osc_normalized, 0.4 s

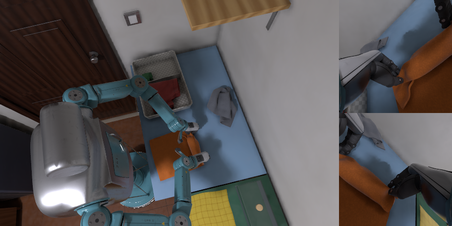R 525 -108 849, 13 0 -99, 99 0 13, 0, tips 15 35 125, 26 47 125, 4 52 126. L 522 68 820, -9 0 -100, -100 0 9, 11, tips 16 -31 125, 21 -56 126, 4 -58 126. Base. Camera 367 -256 2044, 5 37 -93, 95 -32 -7

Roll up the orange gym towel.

[0.000, 0.000, 0.000, 0.000, 0.000, 0.000, 1.00, 0.000, 0.000, 0.000, 0.000, 0.000, 0.000, 0.000, 0.000, 0.000, -0.027, -0.003, 0.003, 0.000, 0.000, 0.000, 1.00, 0.000, 0.011, -0.002, 0.002, -0.013, 0.002, -0.001, 0.044, 0.000, 0.000, 0.000, 0.000]
